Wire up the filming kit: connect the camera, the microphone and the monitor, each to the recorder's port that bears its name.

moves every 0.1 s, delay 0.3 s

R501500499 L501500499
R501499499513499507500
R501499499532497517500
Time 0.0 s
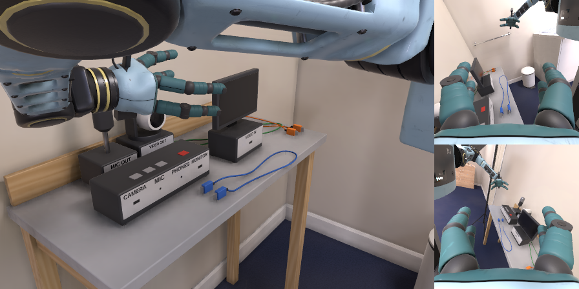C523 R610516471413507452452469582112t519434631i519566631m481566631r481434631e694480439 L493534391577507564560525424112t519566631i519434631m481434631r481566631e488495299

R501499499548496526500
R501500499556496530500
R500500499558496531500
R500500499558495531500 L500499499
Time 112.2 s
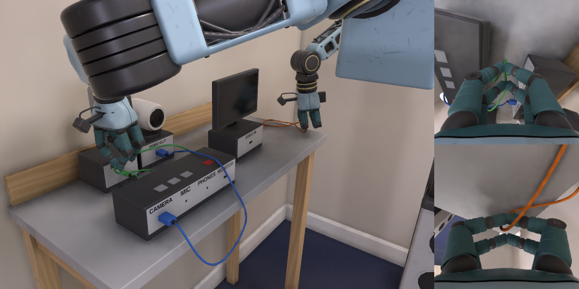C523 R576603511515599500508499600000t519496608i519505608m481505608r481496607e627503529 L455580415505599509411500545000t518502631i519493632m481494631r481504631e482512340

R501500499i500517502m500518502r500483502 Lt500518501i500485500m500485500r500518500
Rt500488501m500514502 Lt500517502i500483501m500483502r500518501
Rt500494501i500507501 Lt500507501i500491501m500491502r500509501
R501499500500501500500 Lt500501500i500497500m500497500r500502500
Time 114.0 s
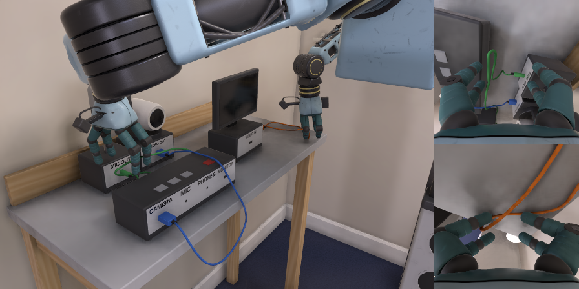C523 R576604505514599498514500599038t519473612i519527612m481527612r481473612e627505529 L455580415505599509411500545093t518556632i519447632m481447632r481553632e482512340

R501480498 L502482500
R501475498 L504482500
R501470499 L509484500
R501469499 L514487499
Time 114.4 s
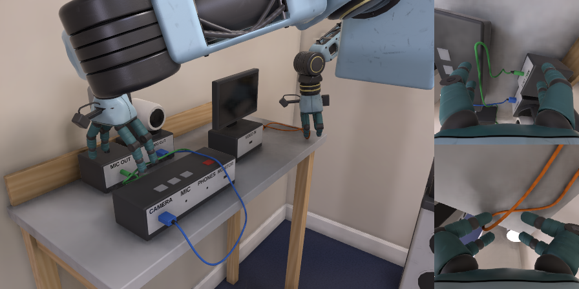C523 R576601504514599498514500599039t519473612i519528612m481527612r481473612e628505529 L455577415504599509411500545112t518565631i519435631m481435631r481565631e482511340

R501477499 L519489499
L521491499
L516494500
hold
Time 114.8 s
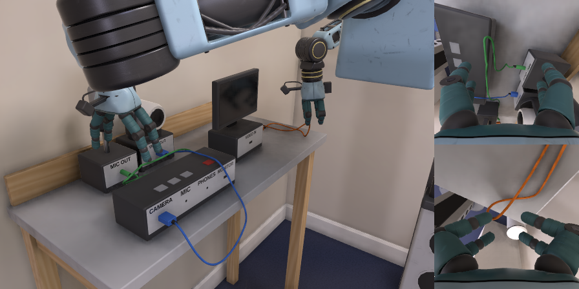C523 R576591504513599498514500599039t519473612i519528612m481527612r481473612e632502528 L459572415504599509411500545112t518565631i519435631m481435631r481565631e482510339

hold
hold
hold
R478499511499490501500t500504497i500497497m500497497r500503497 L522508497501505506500
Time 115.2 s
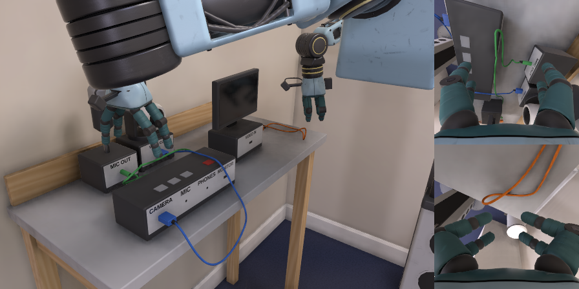C523 R576589503514599498514500599039t519473612i519528612m481527612r481473612e634501528 L463570415504599509411500545112t518565631i519435631m481435631r481565631e483509337

R455499522498481503500t500510497i500491497m500491497r500509497e462499509 L543517495502511513500
R439499530497474504500t500510498i500490498m500491498r500510498e449497510 L558523493503515518500
R436499530497472504500t500501499i500498499m500498499r500502499 L558521494503515518500
R438499528497471504500t500506496i500490494m500490494r500510494 L542514496503511512500
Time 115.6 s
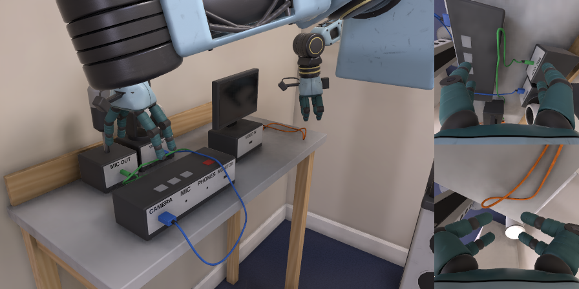C523 R572589506513599498507501600035t518475610i519526611m481526611r481474611e632501528 L467571415501600509412496548112t518565631i519435631m481435631r481565631e483509336

R440498524497469505500t500502499i500496498m500497498r500503498 L523506498
R445498519497467505500t500507497i500490495m500490495r500510495
R449499515498465505500t500500503i500500503m500500503r500500503
R454501510498463506500t500502500i500497500m500497500r500503500
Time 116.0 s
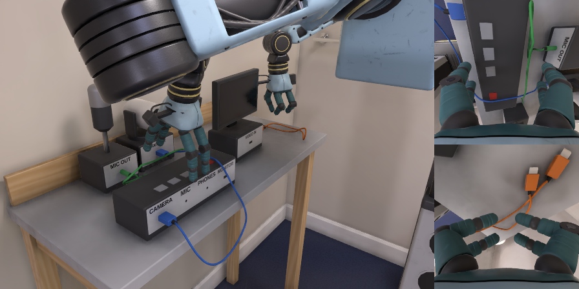C523 R550589516510599497474505596018t518483607i519517607m481517607r481483607e614501530 L484578414483598514423478560112t518565631i519435631m481435631r481565631e487510331

R459503506498463506500t500498502i500503503m500503503r500497503e467505492
R468507499499463506500e473506492
R477512493499463506500r500497502e479508493
R485518487500462506500e486510494
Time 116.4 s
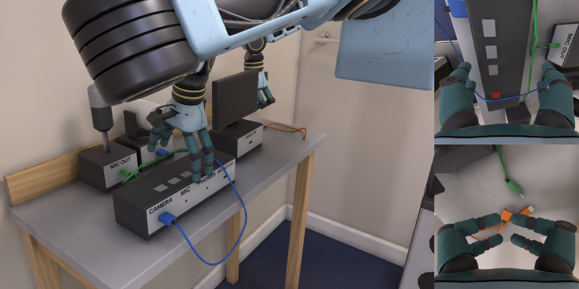C523 R532590521506600497436506576012t518485608i519513607m481513607r481487607e599503529 L485578414483598514424478561112t518565631i519435631m481435631r481565631e487510331

R491520484500464506500e490511495
R496514487500475504500e494507497
hold
hold
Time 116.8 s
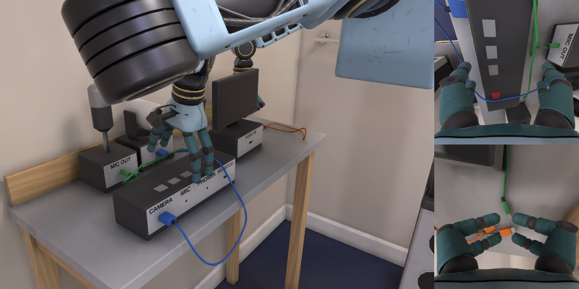C523 R523594518501600497408502540015t518484609i519515609m481516609r481484609e592505526 L485578413483598514424478561112t518565631i519435631m481435631r481565631e487510331

R501500499
hold
R501501499 L501500500
R501508500500498500500 L500505500
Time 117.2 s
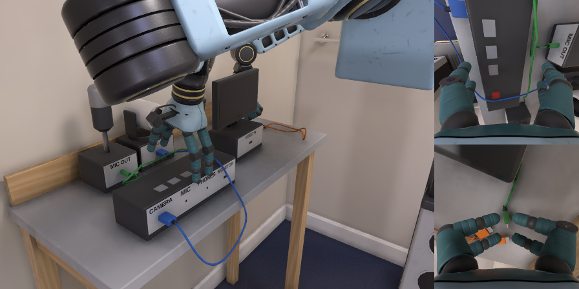C523 R522597515499600497403500524015t518484609i519515609m481516609r481484609e590507525 L485578413483598514424478561112t518565631i519435631m481435631r481565631e487510331

R502516500500496500500 L500511500500500501500
R502521500500495500500 L500514499
R502520500500496501500 L500515499
R501517500 L500516499500499501500
R501514500 L500515500
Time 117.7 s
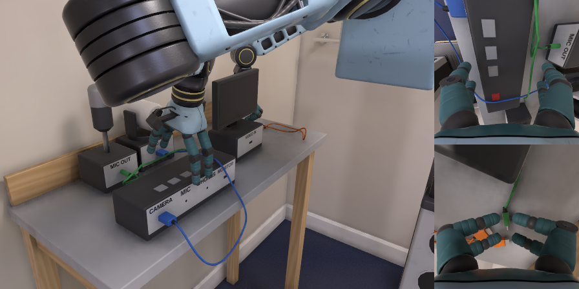C523 R522600515500600497403500522015t518484609i519515609m481516609r481484609e590508525 L485580414483598514424478561112t518565631i519435631m481435631r481565631e487511331

R501508500 L500510500
hold
R501502499 L501501500
Rt500505500i500495500m500496501r500504501
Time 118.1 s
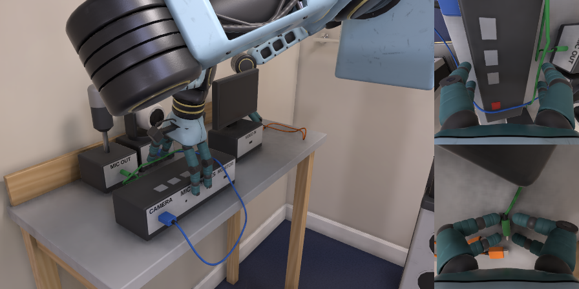C523 R522606516499600497402500519015t518484609i519515609m481516609r481484609e588512523 L484586413482597514424477560112t518565631i519435631m481435631r481565631e487513332

hold
Rm500496501r500504501
Rt500505500i500495500m500496501r500504501
Rt500505500i500495500m500501501r500502501
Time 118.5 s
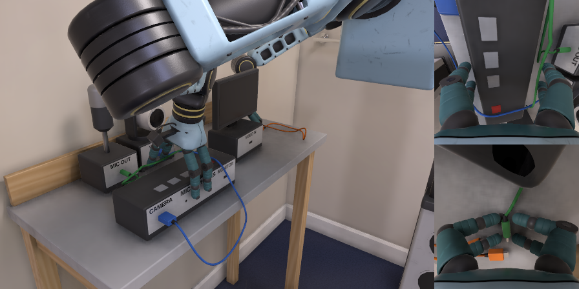C523 R522607516499600497402499519014t518485609i519515609m481515608r481485608e588512523 L484587413482597514424477560112t518565631i519435631m481435631r481565631e487514332

Rt500501500i500495500r500499501
Rt500502498i500496497m500496498r500503498
Rt500507494i500488491m500488492r500511492
Rt500513489i500483483m500482485r500517485
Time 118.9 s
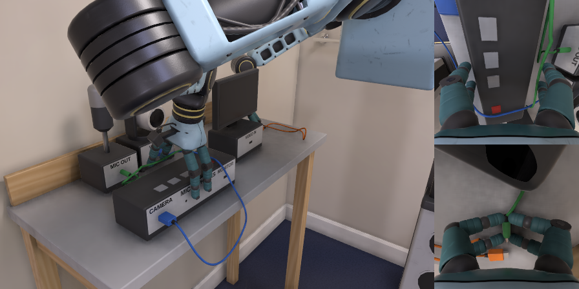C523 R522607515499600497402499519003t518491609i519510609m481511608r481489608e588512523 L484587413482597514424477560112t518565631i519435631m481435631r481565631e487514332

Rt500513489i500482482m500482484r500518484
Rm500485487r500515487
Rt500511492i500483485m500489493 L500499500
R501500500t500510493i500485487m500491494r500513489 L496499503
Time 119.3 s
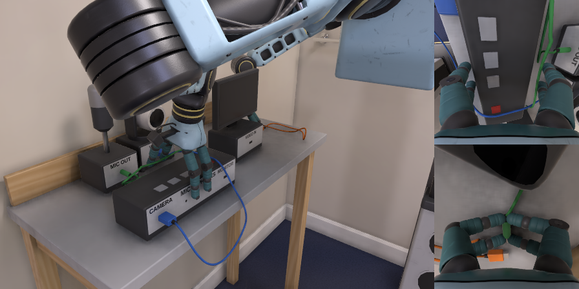C523 R522607515499600497402500519000t519492608i519507608m481507606r481493606e588512523 L484587414482597514424477560112t518565631i519435631m481435631r481565631e487514332

Rr500514488 L492499507
Rt500511492i500484486m500490493 L490500509
Rm500489492r500515487 L488499510
Rt500511491i500483485m500489491r500515486 L487499512500500500500i500505502m500505502
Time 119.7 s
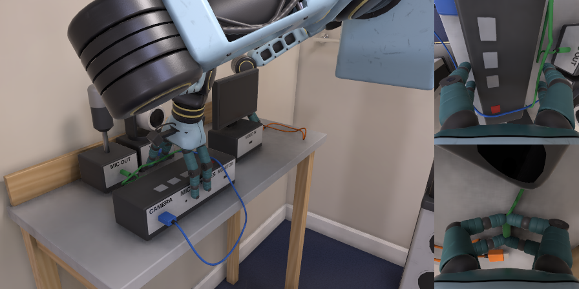C523 R522607515499600497402499519000t519493607i519507607m481504604r481493607e588512523 L484587414482597514424477560112t518565631i519435631m481435631r481565631e487514332

Rt500512490i500482483m500488490r500516484 L485500513i500509504m500509504
L484501514i500512505m500512505
L484501513i500515507m500515507
L486502511i500519508m500518508
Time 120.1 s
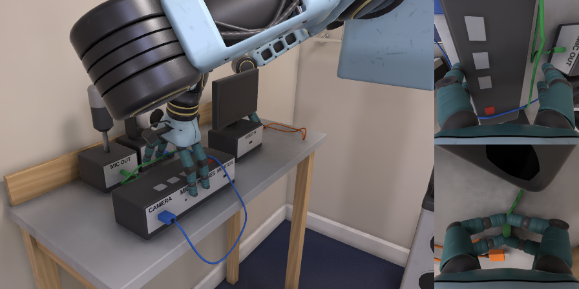C523 R523607515499600497402499519000t519493607i519507608m481504604r481493607e588512523 L481587416483598514424478561112t518565631i519426627m481426627r481565631e486515335

L490502508i500522509m500521509
L495498503i500524509m500524509
L499490500i500525509m500525509
L500479499i500524508m500524508
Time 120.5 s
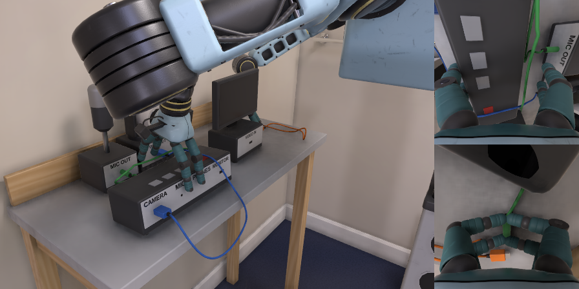C523 R523607515499600497402499519000t519493607i519507607m481504604r481493607e588513523 L478586419484598513423480561112t518565631i519423626m481423626r481565631e485516338

L500471499i500520506m500520506
Rt500512491i500482485m500489491r500515487 L501476500i500516504
Rt500510493i500485488m500491493r500510493 Li500510502m500510502
Rt500508494i500487490m500493495r500508495 Li500507501m500507501
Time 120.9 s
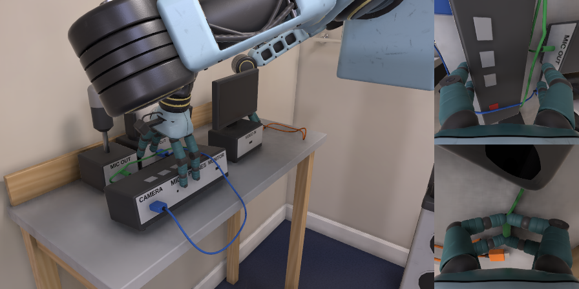C523 R523607515499600497402499519000t519493607i519507607m481503604r481494607e588512523 L478583419483598513423479561112t518565631i519437632m481437632r481565631e485515337

Rt500507495i500489492m500495497r500505497 Li500504501m500504500
Rt500505497i500492495m500498499r500503499 L499499501i500502500m500502500
Rt500503499i500495497m500500501r500500501 Li500501500m500500499
Ri500496498m500502502r500499502 Li500500499m500500499
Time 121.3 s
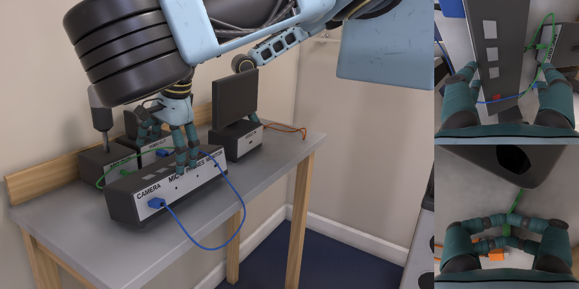C523 R522607515499600497402499519000t519493608i519507608m481504605r481496605e588512523 L478577418483598514424478561104t518565631i519444634m481445634r481565631e485513336

Li500501500m500501500
Li500496499m500496499
Li500493498m500493498
Li500493498
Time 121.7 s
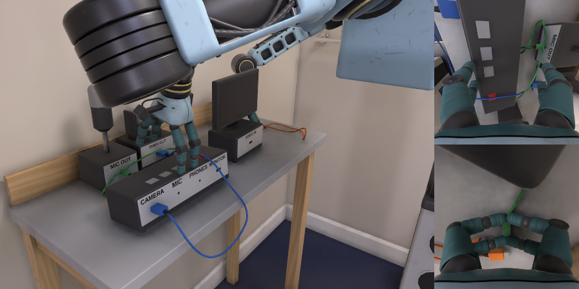C523 R522607515499600497402499519000t519492609i519508609m481504605r481496605e588512523 L478577419482597514424478561107t518565631i519442633m481442633r481565631e485512336

Rm500501501 Lm500495499
hold
hold
L501500500t500501500i500498500m500499500r500501500
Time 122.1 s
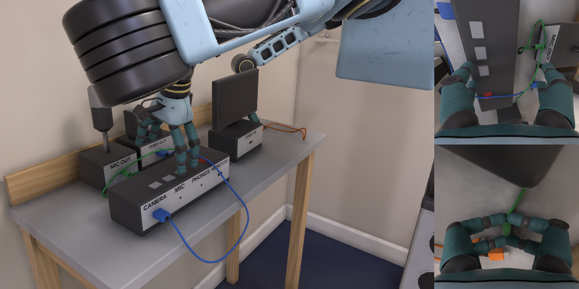C523 R522607515499600497402499519000t519492609i519508609m481505605r481496605e588512523 L478577419482597514424478560111t518565631i519437632m481437632r481565631e485512336

L505502502499501495500
L509505503499501490500i500499500
L512506504498501487500
L514507504498500486500
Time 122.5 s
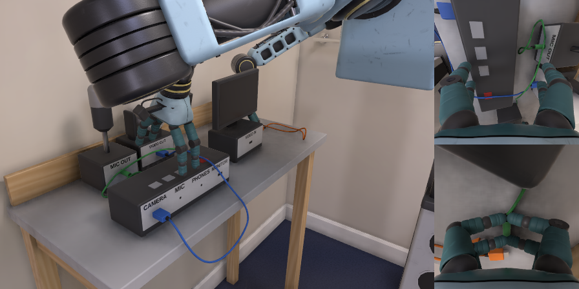C523 R522607515499600497402499519000t519492609i519508609m481505606r481496606e588512523 L478577419483598514423478560112t518565631i519434631m481434631r481565631e485512336

L514508505498501486500
L513507504499501487500e497502509
L509505503499501491500
hold
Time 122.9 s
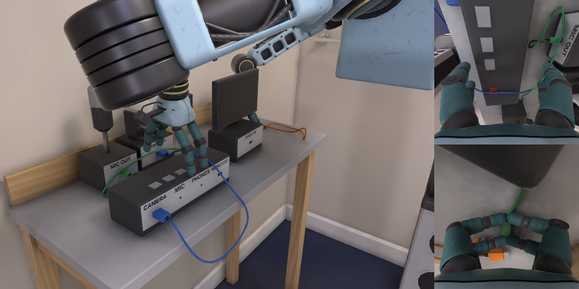C523 R522607516499600497402499519000t519492609i519508609m481505606r481496606e588512523 L482579420498599512422491561112t518566631i519434631m481434631r481566631e484514338

hold
hold
L502508501500499500500
L502516502
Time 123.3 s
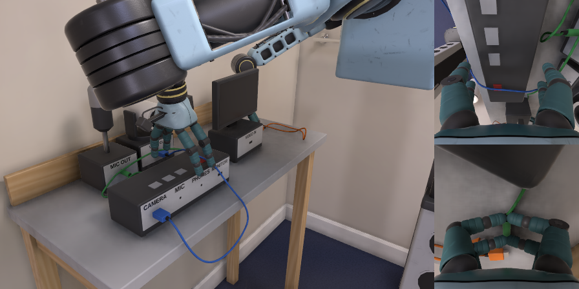C523 R522607516499600497402499519000t519492609i519508609m481505606r481495606e588512523 L485581421508599511422500562112t518566631i519434631m481434631r481566631e483514340

L502522503
L502522503
L502516501
hold
hold
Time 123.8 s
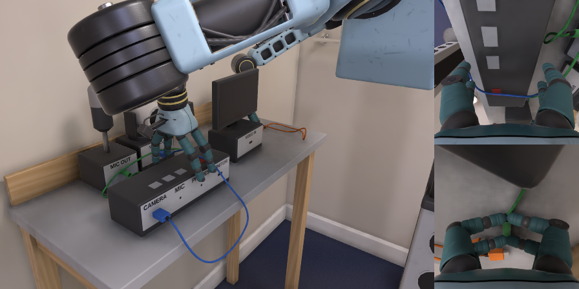C523 R522607516499600497402499519000t519492609i519508609m481505606r481495606e588512523 L485586422509599511421500562112t518566631i519434631m481434631r481566631e483516341

Lt500495500i500505500m500505500r500495500
hold
Lt500495500m500505500
Lt500495500i500504500m500505500r500496500
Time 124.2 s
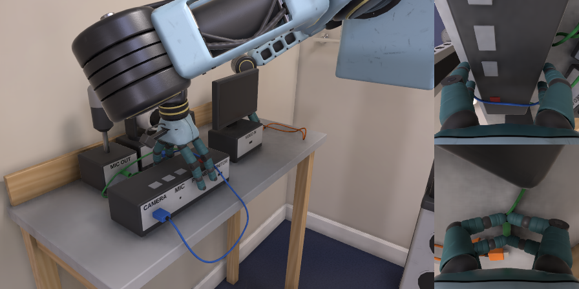C523 R522607516499600497402499519000t519492609i519508609m481505606r481495606e588512523 L486590422509599511421500562112t518566631i519434631m481434631r481566631e484518342

Lt500495500i500504500m500505500r500496500
Lt500495500i500504500m500504500
Lt500495500i500504500m500504500r500497500
Lt500501500i500504500m500504500r500497500
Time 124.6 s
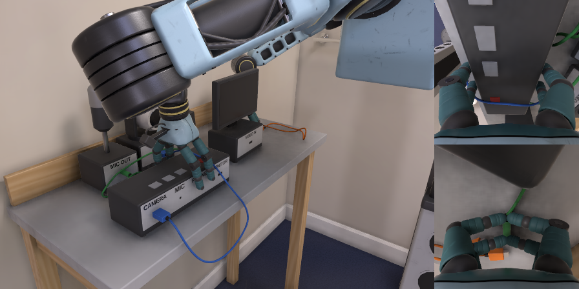C523 R522607516499600497402499519000t519492609i519508609m481505606r481495606e588512523 L486590422508599511421500562104t518559631i519439631m481440631r481560632e484518342

Li500501500m500499500r500497500
Li500499500m500499500r500497500
Lt500486501i500517502m500518502r500484502
Lt500473501i500538500m500539499r500464500
Lt500464498i500553493m500553492r500448493
Lm500552492
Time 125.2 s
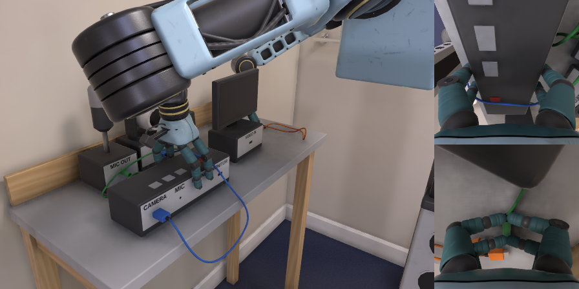C523 R522607516499600497402499519000t519492609i519508609m481505606r481495606e588512523 L486590422508599511421500562098t518557631i519444631m481443631r481556631e484518342

hold
L498499503
L496499505r500451493
L493499507
L491499508
L489499509
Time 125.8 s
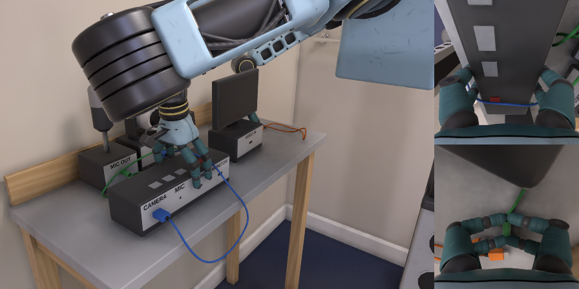C523 R522607516499600497402499519000t519492609i519508609m481505606r481495606e588512523 L486590422509599511421500562089t518552631i519447632m481447632r481552632e484518342

L489499509
L491500508
L493500506t500476500i500540498m500540498r500463498
Lt500492501i500514502m500514502r500487501
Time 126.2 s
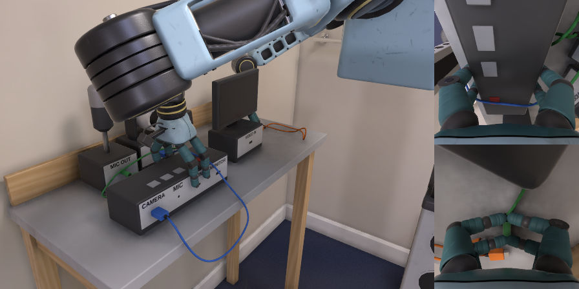C523 R522607515499600497402499519000t519492609i519508610m481505606r481496606e588512523 L484590423509599510421501561089t518551631i519446632m481446631r481551632e483519343

Lt500501500i500499500m500499500r500501500
Lt500503500i500497500m500497500r500503500
Lt500506500i500497501m500497501r500506500
Lt500514500i500493501m500492501r500514500
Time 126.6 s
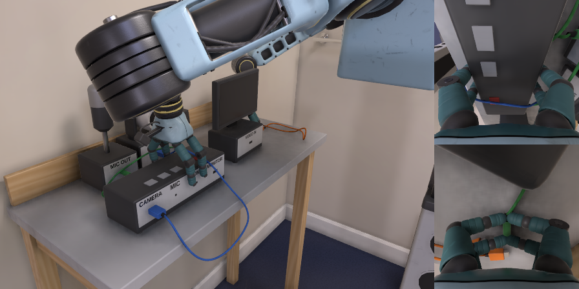C523 R522607515499600497402499519000t519492609i519508610m481505606r481496606e588512523 L483590425509599510421501561090t518551631i519445631m481445631r481551632e483519345

Lt500511500i500494501m500493501r500511500
Li500496501m500494500r500507499
L500498500r500502499
L500489499m500501500
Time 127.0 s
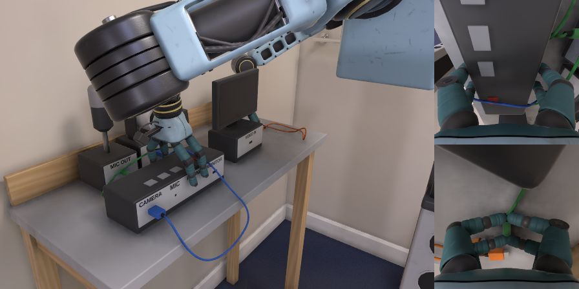C523 R522607515499600497402499519000t519492609i519508610m481505606r481495606e588512523 L482590425508599511421500561106t518558632i519436630m481437631r481558632e483519345

L499479498i500503501m500503500
L498472497i500504501
L498471497i500504500m500502500
L499479498
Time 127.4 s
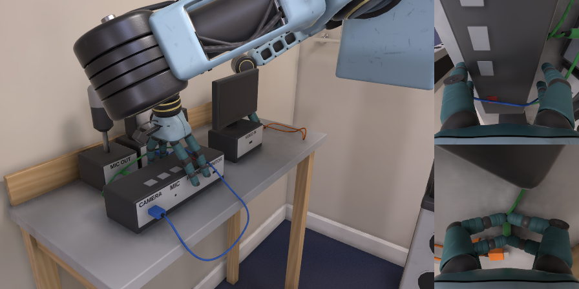C523 R522607515499600497402499519000t519492609i519508610m481505606r481495606e588512523 L482589425508599511421500562112t518565631i519430631m481431631r481564632e483519345

hold
hold
hold
hold
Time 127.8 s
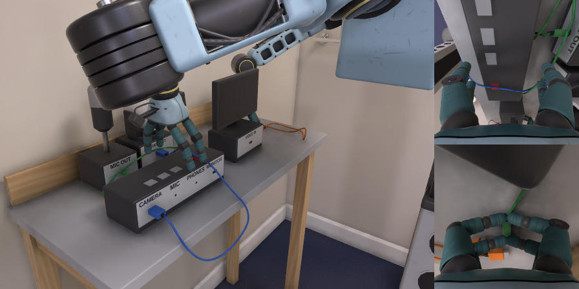C523 R522607515499600497402499519000t519492609i519508610m481505606r481495606e588512523 L481579424508599511421500562112t518565631i519435631m481434631r481565631e482515342

hold
R501498500 L497491505506489495500t500495500i500506500m500506500r500495500
R501492500 L494482510511478490500t500489500i500512500m500512500r500489500
R499483500499499500500 L492476513514471487500t500489500i500512500m500512500r500489500
R497473499498498501500 L492474514515469485500t500490500i500511500m500511500r500490500
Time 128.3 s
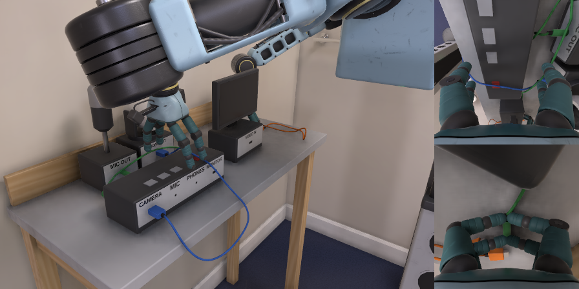C523 R522607515499600497402499519000t519492609i519508610m481505606r481495606e588512523 L481579424508599511421500562112t518565631i519435631m481435631r481565631e482515343

R491462498497496503500i500494496m500498500r500501499e503483505 L492474514514470483500t500490500i500511500m500511500r500490500
R484452497495495504500e500480504 L492474514514471480500t500490500i500511500m500512500r500490500
R477444497494493506500 L492475515513472478500t500490500i500511500m500511500r500490500
R472439496492491507500t500504497i500493495m500498498 L491475515513472477500t500490500i500511500m500511500r500490500
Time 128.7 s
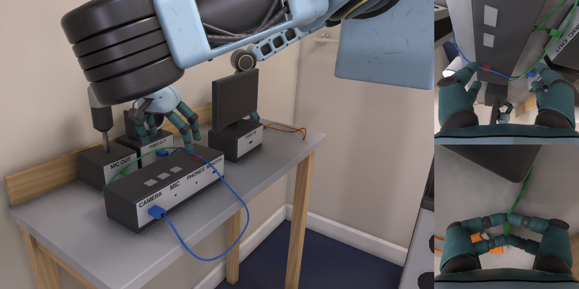C523 R522602516498600496402499518000t519492609i519509610m481506607r481495607e590510524 L478572429516595529407505536089t518553632i519448631m481447631r481553632e484513338

R470437495492490508500t500505497i500492495m500497498r500503498 L492475514512474476500t500489500i500511500m500512500r500490500
R470436495492490509500 L492474514511475475500t500489500i500511500m500512500r500489500
R470435496492490509500t500506496i500491494m500496497r500504497e491481498 L492474514511476473500t500489500i500511500m500511500r500489500
R470436496492490509500 L492475515510477471500t500494499i500505499m500505499r500490499e500502500
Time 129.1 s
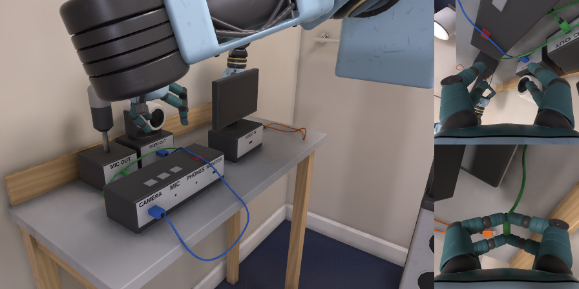C523 R514583514492599489401494510000t519492609i519508610m481506607r481495607e590503526 L475562435525583550404526504065t518540632i519460631m481459631r481542632e485511334

R470436495492490510500t500507495i500490492m500495496r500505496 L492475515510479470500t500496499i500505499m500504499r500494499
R470439493492490511500 L491475515509481469500t500497499i500503499m500503499
R472451485491488514500i500489492m500494496r500506496 L492476515509483468500t500494499i500509499m500508499r500493499
R473463477490486517500t500508494i500489491m500493495r500507495 L493476516509485467500t500498500i500503500m500503500r500496500
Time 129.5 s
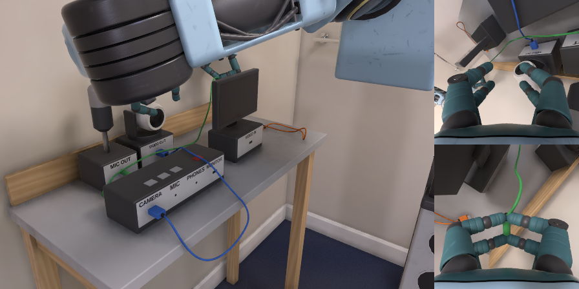C523 R503561512484596478401484499000t519492609i519508610m481506607r481495607e588496526 L472553440531566569420557482040t518528632i519471631m481471631r481530632e486511332

R474479466489483522500i500488491 L493476516508486466500t500501501i500499501m500500501r500499501
R475491459488482525500i500488490m500492494r500508494 L494477515508488467500t500503501m500497501r500502501
R476499453487482528500t500509493i500487489 L496483510505493477500r500502500
R476501451488483530500m500491493r500509493e498531496 L499492505503497488500i500499500
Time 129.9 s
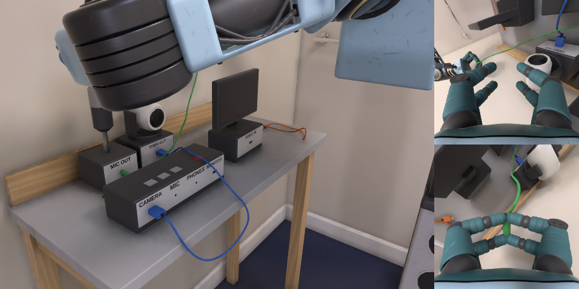C523 R492542507474590465406468488000t519492609i519508610m481506607r481495607e583493524 L469544446536544582453585475030t518523630i519477630m481477630r481524631e486513333

R476502451489484532500i500486489e497534493
R476502451490485533500t500510492i500485488m500490492r500510492e494538489
R476502450490487534500e491543484
R475503450491489534500t500510492i500484486m500489491r500511491e489544479
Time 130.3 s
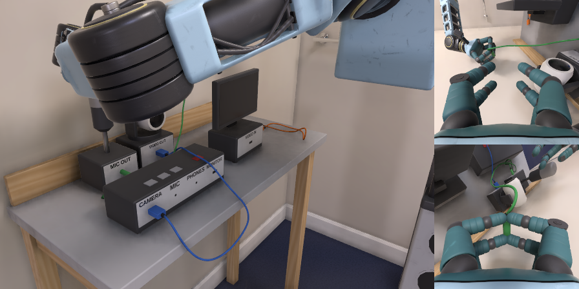C523 R482539491458572445425438475000t519493609i519507610m481506607r481495607e582502523 L467537450538527589483596478036t518526631i519474631m481474631r481526631e486516336

R473505449492492531500e483541473
R474507451494494525500t500510491i500483485m500488490r500512490
R481506466496497516500
R492504482t500511491i500482484m500487489r500513489
